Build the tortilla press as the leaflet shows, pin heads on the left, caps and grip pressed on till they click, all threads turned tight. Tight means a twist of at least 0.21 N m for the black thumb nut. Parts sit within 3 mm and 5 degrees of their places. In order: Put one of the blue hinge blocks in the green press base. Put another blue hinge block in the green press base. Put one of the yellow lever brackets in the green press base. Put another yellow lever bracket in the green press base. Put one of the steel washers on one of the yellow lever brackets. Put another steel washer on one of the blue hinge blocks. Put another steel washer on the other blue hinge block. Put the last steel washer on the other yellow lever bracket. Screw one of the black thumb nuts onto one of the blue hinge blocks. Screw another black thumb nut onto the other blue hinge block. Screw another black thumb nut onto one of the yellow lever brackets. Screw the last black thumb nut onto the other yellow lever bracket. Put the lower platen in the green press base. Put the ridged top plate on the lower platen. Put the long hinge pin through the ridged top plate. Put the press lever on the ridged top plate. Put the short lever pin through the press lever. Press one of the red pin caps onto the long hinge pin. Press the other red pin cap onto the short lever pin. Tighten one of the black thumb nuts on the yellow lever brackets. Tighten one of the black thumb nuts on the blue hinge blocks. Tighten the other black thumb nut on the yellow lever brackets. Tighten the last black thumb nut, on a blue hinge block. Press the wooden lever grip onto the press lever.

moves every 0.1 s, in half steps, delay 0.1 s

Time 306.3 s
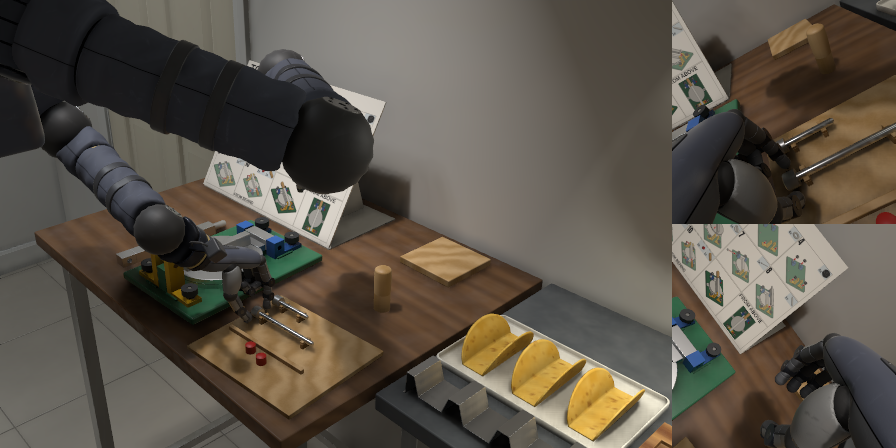C527 R491623520500600500539500592038t515521625i521573625m504574625r488574622l473576609e501570419 L470672498524597495432513428015t515474624i515433625m506457574r490460566l479461559e388611540

hold
Lt500497500i500504500
Lt500496500i500505500
Lt500496500i500506500
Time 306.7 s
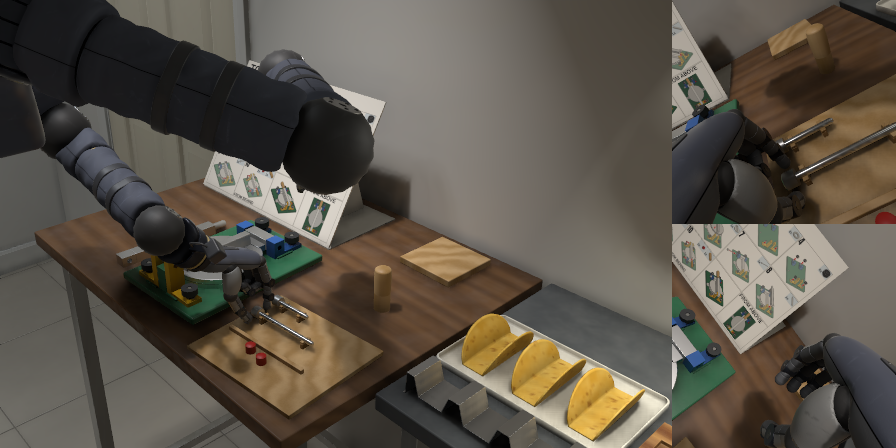C527 R492623520500600500539500592038t515521625i521573625m504574625r488574622l473576609e501570419 L471672498524597495432513428014t515474624i515433626m506457574r490460566l479461559e387611540

L500500500t500496500i501506500
Lt500497500i501506500
Lt500497501i500501500
Lt500497499i500506498
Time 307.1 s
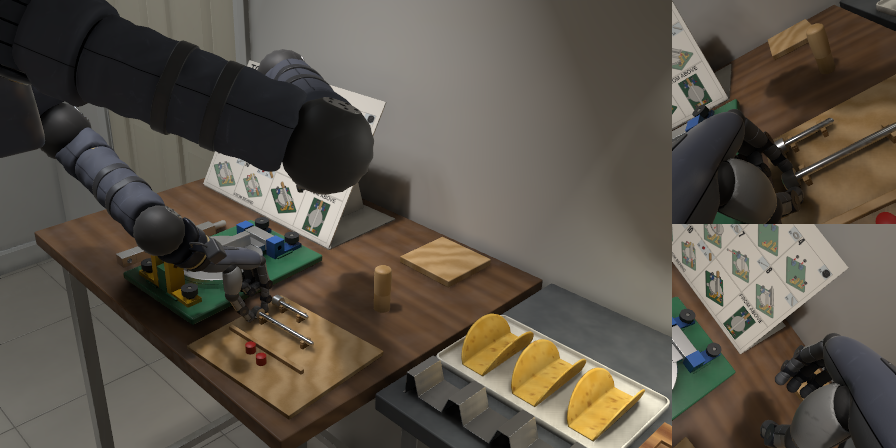C527 R491623520500600500539500592038t515521625i521573625m504574625r488574622l473576609e501570419 L471672498524597495432513428007t515470624i516439626m506457574r490460566l479461559e387611540

Lt501487496i502515495m500500498r500500498l500500498
Lt502477491i504524490m500500497r500500497
Lt502475490i505526488m500500497l501500497
L498496499t502474490i503527487m500500497r500500497
